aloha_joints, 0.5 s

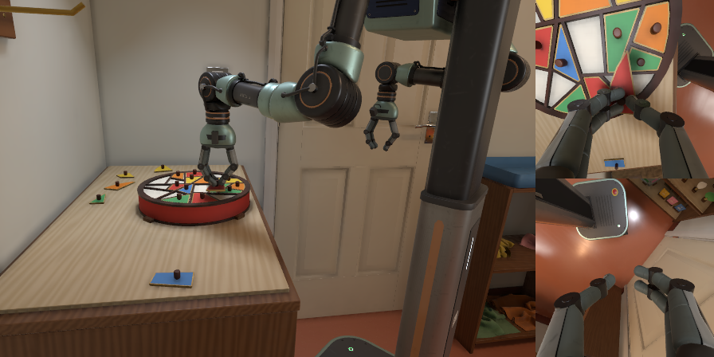R joints -46 -4 140 -2 -94 1, 181 -231 160, 0 0 -100, 100 -6 0, 25, tips 0 -22 146, 12 21 146, -12 21 146. L joints -8 19 104 19 -96 41, 376 325 111, 0 0 -100, -81 -59 0, 1, tips 0 9 145, 12 -8 146, -12 -9 146. Torso joints 939. Base. Camera -280 915 382, 61 -74 -29, -76 -65 3
[-0.136, 0.326, 1.818, 0.326, -1.669, 0.711, 0.01, 0.000, 0.009, 0.145, 0.012, -0.008, 0.146, -0.012, -0.009, 0.146, -0.794, -0.061, 2.436, -0.043, -1.636, 0.009, 0.20, 0.000, -0.022, 0.146, 0.012, 0.021, 0.146, -0.012, 0.021, 0.146, 0.939, 0.000, 0.000, 0.000]

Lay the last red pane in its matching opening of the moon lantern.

[0.140, 0.049, 1.561, 0.049, -1.701, -0.336, 0.00, 0.000, 0.007, 0.144, 0.012, -0.006, 0.146, -0.012, -0.009, 0.145, -0.794, -0.061, 2.435, -0.043, -1.636, 0.009, 0.20, 0.000, -0.022, 0.146, 0.012, 0.021, 0.147, -0.012, 0.021, 0.147, 0.939, 0.000, 0.000, 0.000]
